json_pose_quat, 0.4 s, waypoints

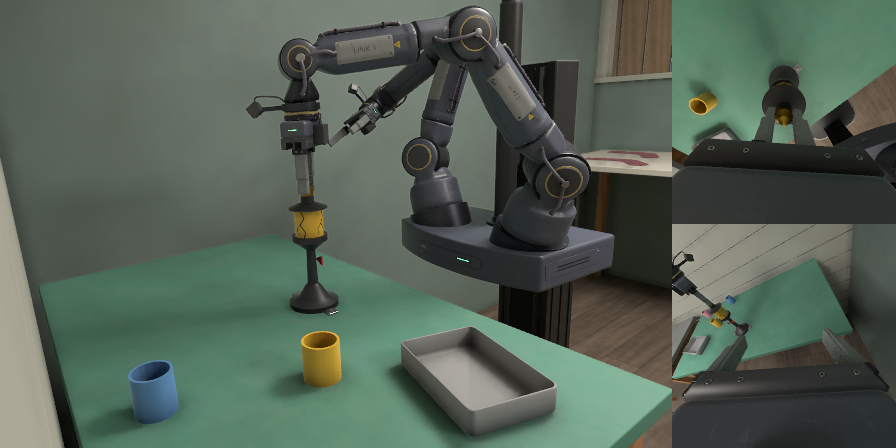R 223 -378 295, 86 20 -46, 5 -95 -32, 110. L 552 30 236, 0 0 -100, -70 -72 0, 24. Base. Camera 940 815 375, -48 -84 -24, -86 51 -5
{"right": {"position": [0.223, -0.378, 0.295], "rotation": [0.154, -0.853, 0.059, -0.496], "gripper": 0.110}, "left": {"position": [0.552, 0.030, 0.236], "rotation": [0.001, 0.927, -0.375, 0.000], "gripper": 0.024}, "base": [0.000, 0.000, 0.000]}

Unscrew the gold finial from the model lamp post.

{"right": {"rotation": [0.154, -0.852, 0.059, -0.496]}, "left": {"position": [0.553, 0.030, 0.236], "rotation": [0.001, 0.947, -0.321, -0.001], "gripper": 0.019}}
